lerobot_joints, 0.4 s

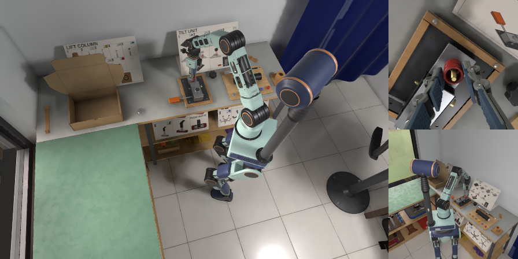R joints 39 41 0 93 -1 46 -29, 445 -340 83, -1 -1 -100, -15 -99 1, 32. Torso joints 358. Base. Camera 188 743 1392, 9 -47 -88, -96 -29 6
{"j1.pos": 39.0, "j2.pos": 40.9, "j3.pos": 0.2, "j4.pos": 93.3, "j5.pos": -1.3, "j6.pos": 45.9, "j7.pos": -29.4, "grip.pos": 23, "t1.pos": 357.7, "forward.pos": 0.0, "left.pos": 0.0, "turn_left.pos": 0.0}

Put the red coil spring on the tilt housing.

{"j1.pos": 39.0, "j2.pos": 40.9, "j3.pos": 0.2, "j4.pos": 93.2, "j5.pos": -1.3, "j6.pos": 45.9, "j7.pos": -29.4, "grip.pos": 33, "t1.pos": 357.7, "forward.pos": 0.0, "left.pos": 0.0, "turn_left.pos": 0.0}
